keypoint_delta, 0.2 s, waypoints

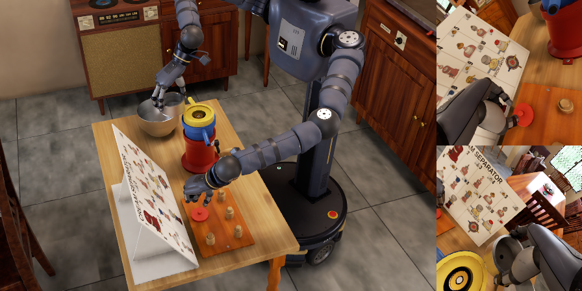R -156 959 1324, 3 100 3, -82 4 -57, 77, tips 15 2 126, 24 94 126, 6 94 125, -10 43 56, -22 42 51. L -63 1145 1050, 1 100 1, 91 0 -42, 11, tips 15 -29 124, 15 -65 125, 6 -44 74, -10 -40 66, -21 -39 59. Base. Camera 1228, 0 66 75, 100 0 0

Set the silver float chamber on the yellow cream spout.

R553490497490501492514501509t501517500i499492501m500492500r500500500l500500500 L500499500496501501504501498t500500500i500500500m500500500r500500501l501500500 B500500500
